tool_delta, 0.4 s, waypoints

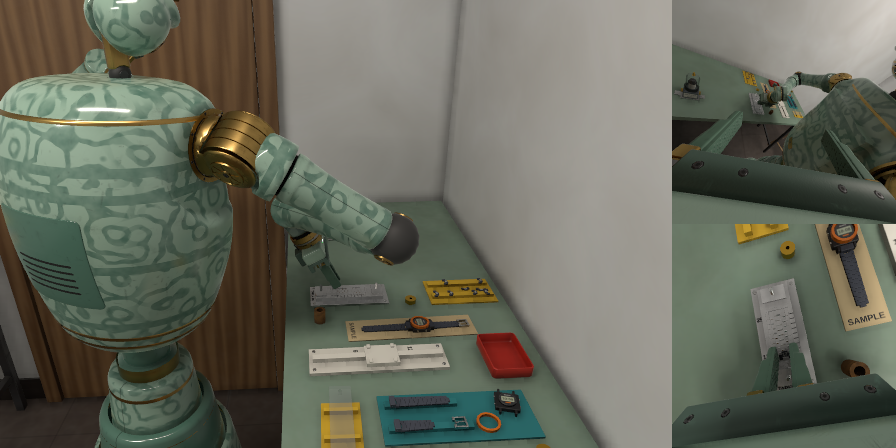R -4 650 1049, 46 89 4, 8 1 -100, 16. L -444 279 1283, 80 30 -51, -39 -39 -84, 110. Base. Camera 1499, 0 43 90, 100 0 0

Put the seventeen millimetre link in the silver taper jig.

R498497508499501500497 L500500500
